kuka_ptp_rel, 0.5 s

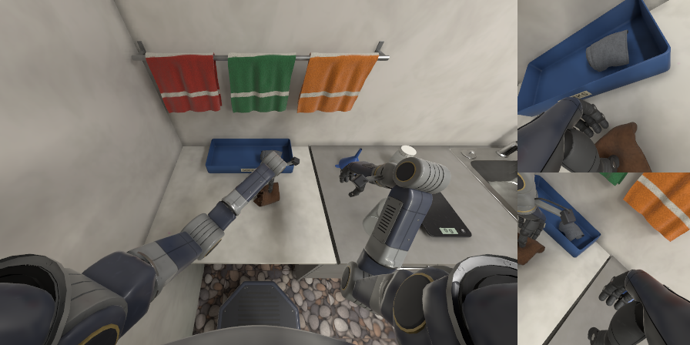R joints 37 21 -11 117 24 -104 -20, 435 -306 490, 0 0 -100, 99 14 0, 43, tips 15 18 124, 21 75 125, 4 76 125, -13 76 122, -28 78 109. L joints -21 42 -25 55 -5 -82 63, 547 -40 324, -21 -8 -98, -91 -36 22, 43, tips 15 -18 124, 21 -75 125, 4 -75 125, -13 -75 122, -27 -78 109. Torso joints 752. Base. Head 0 52. Camera 109 -2 984, 62 0 -79, 0 -100 0

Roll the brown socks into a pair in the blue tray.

R: GRIP(42.4)
L: PTP_REL {A1 -0.07, A2 -2.03, A3 -2.31, A4 2.23, A5 -5.34, A6 1.76, A7 3.37}
L: GRIP(41.9)
